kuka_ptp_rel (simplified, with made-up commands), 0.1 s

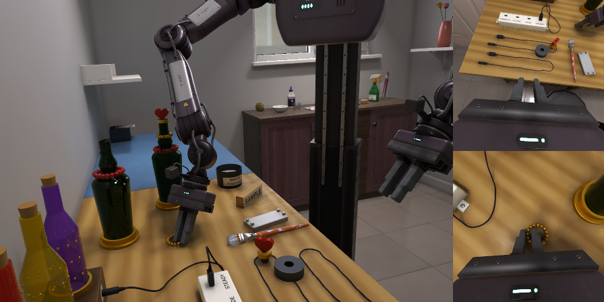R joints 52 39 -109 74 -12 -33 -64, 518 -241 15, 50 -5 -86, -10 -99 0, 12. L joints 52 72 -101 112 -8 -12 -118, 429 202 164, 46 -44 -77, -70 -72 0, 20. Torso joints 930. Base. Camera 1090 211 429, -84 -46 -27, -47 88 -6

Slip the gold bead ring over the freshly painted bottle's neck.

R: PTP_REL {A1 -0.02, A2 0.03, A3 0.00, A4 0.11, A5 -0.03, A6 -0.09, A7 0.03}
R: GRIP(8.7)
